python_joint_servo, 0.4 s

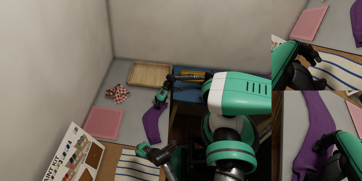R joints -10 62 17 129 85 -71 -35, 384 -265 820, -1 -1 -100, 50 86 -1, 47, tips 15 16 124, 24 78 125, 6 78 125, -10 41 66, -21 39 60. L joints 46 71 -22 132 81 -74 10, 439 195 949, 0 -1 -100, -77 64 -1, 36, tips 15 -21 124, 24 -73 125, 6 -73 125, -10 -40 66, -21 -39 59. Torso joints 186. Base. Camera 415 575 1861, 14 -67 -73, -98 -20 0
right.servo_j([-0.180, 1.074, 0.304, 2.244, 1.492, -1.234, -0.610])
right.gripper.move(0.047)
right.move_thumb(0.015, 0.016, 0.124)
right.move_index(0.024, 0.078, 0.125)
right.move_middle(0.006, 0.078, 0.125)
right.move_ring(-0.010, 0.041, 0.066)
right.move_little(-0.021, 0.039, 0.060)
left.servo_j([0.810, 1.233, -0.387, 2.296, 1.413, -1.293, 0.182])
left.gripper.move(0.036)
left.move_thumb(0.015, -0.021, 0.124)
left.move_index(0.024, -0.073, 0.125)
left.move_middle(0.006, -0.073, 0.125)
left.move_ring(-0.010, -0.040, 0.066)
left.move_little(-0.021, -0.039, 0.059)
torso.move(0.186)
base.move(0.000, 0.000, 0.000)

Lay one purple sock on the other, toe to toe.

right.servo_j([-0.181, 1.071, 0.294, 2.238, 1.485, -1.226, -0.616])
right.gripper.move(0.048)
right.move_middle(0.006, 0.079, 0.126)
left.servo_j([0.810, 1.232, -0.388, 2.296, 1.412, -1.294, 0.182])
left.move_thumb(0.015, -0.022, 0.124)
left.move_ring(-0.010, -0.040, 0.067)
